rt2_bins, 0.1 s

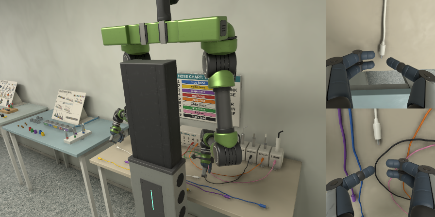R 202 -107 41, 11 2 -99, 98 16 12, 21, tips 0 -20 130, 12 19 131, -12 19 130. L 256 664 43, -1 0 -100, -99 14 1, 22, tips 0 20 129, 12 -19 131, -12 -19 131. Base. Camera -837 -573 866, 77 54 -33, 55 -83 -8

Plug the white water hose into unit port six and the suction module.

0 128 129 128 128 128 128 211 128 128 128 128 128 128 128 128 128 128 129 127 128 128 128 210 128 128 128 128 128 128 128 128 128 128 128 128
